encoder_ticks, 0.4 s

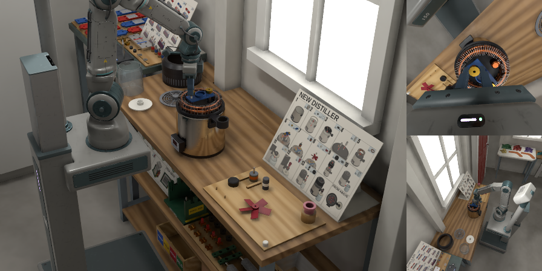R joints 29 -1 29 131 0 50 -150, 384 -1 258, 0 -1 -100, 51 86 -1, 25. Torso joints 525. Base. Camera -460 -1819 1363, 37 75 -55, 90 -44 0
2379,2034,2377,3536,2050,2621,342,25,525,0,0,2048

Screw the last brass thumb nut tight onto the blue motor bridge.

2377,2048,2377,3547,2041,2598,350,12,525,0,0,2048
